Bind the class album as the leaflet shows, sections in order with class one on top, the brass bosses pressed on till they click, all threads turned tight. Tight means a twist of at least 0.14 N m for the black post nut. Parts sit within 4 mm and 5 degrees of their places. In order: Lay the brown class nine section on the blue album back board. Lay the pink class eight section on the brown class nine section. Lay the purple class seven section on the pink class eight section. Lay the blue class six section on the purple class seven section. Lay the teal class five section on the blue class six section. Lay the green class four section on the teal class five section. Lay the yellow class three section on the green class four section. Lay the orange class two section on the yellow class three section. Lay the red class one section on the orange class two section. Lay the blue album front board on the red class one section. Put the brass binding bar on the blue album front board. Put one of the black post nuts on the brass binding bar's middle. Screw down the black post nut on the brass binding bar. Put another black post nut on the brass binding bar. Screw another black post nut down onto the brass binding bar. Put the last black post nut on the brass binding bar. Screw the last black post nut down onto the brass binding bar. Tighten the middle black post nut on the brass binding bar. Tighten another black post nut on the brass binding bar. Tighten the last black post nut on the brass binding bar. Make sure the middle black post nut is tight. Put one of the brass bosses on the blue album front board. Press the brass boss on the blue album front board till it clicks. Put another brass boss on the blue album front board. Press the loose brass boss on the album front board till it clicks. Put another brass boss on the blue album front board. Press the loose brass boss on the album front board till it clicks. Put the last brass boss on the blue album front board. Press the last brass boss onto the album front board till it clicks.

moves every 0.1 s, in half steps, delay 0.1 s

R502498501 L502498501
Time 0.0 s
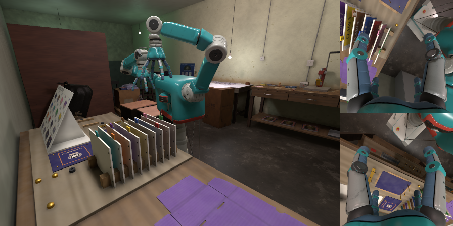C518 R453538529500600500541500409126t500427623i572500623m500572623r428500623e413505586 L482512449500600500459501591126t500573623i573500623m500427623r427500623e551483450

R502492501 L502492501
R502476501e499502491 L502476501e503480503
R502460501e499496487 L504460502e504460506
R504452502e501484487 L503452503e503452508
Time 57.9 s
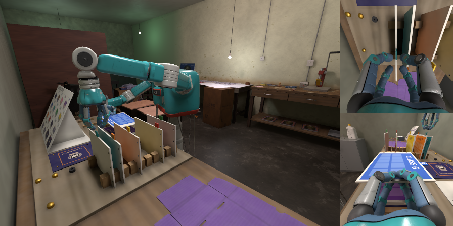C518 R409573492563506423441568457004t500493622i507500623m500510623r490500623e408567598 L434548383501600500507500600024t500519623i519500623m500481623r481500623e495510419

hold
hold
R502500501498500499500 L501508503
R504504502 L501520503
R504504502499500497500 L501528503
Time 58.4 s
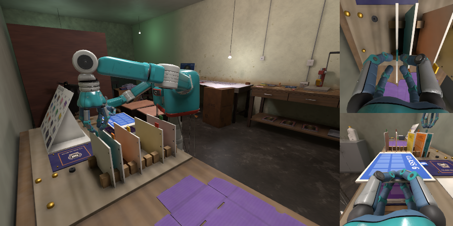C518 R409574492564506423442570457004t500493622i507500623m500510623r490500623e408567598 L434550383500600499507501600024t500519623i519500623m500481623r481500623e495510419

R502502501 L502530501
R502502501 L504528502
R502504501 L504524502t500496500i495500500m500505500r505500500
R504506502 L502514501i494500500
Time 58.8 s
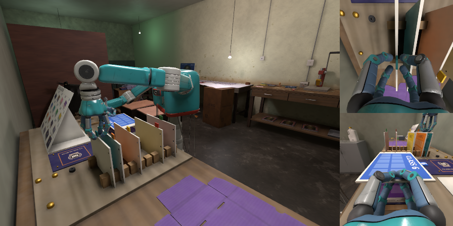C518 R409575492564505423443570457004t500493622i507500623m500510623r490500623e409568598 L434557383500600499507501600024t500519623i519500623m500481623r481500623e497513418

R502508501 L502508501t500495500i494500500m500506500r506500500
R502508501 L499502502t500495500i494500499m500506499r506500499
R502508501 Li494500500m500506500r506500500
Lt500495500i494500500m500506500r505500500
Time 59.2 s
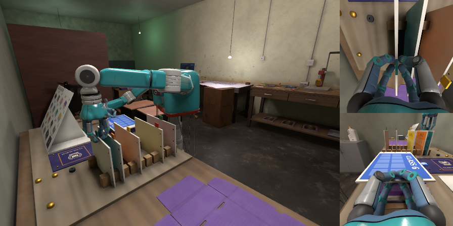C518 R409577492564505423443570457004t500493622i507500623m500510623r490500623e409569597 L434560383500600499507501600013t500513623i512500623m500487623r487500623e497514418

R502500501 Lt500499500i498500499m500502499r502500499
Lt500490494i485500490m500515490r516500490
Lt500481487i472500478m500527479r528500479
Lt500476481i467500470m500533471r534500470
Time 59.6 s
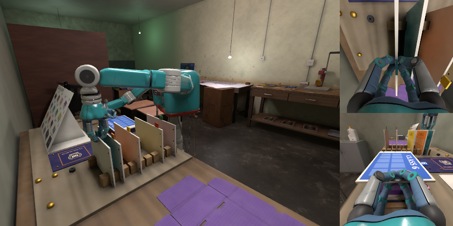C518 R409578492564505423443570457004t500493622i507500623m500510623r490500623e410569597 L434560383500600499507501600007t500511623i510500623m500490623r489500623e497514418

L504496502t500478483i468500472m500531473r532500472
hold
Lt500479484
R502502501503498503500
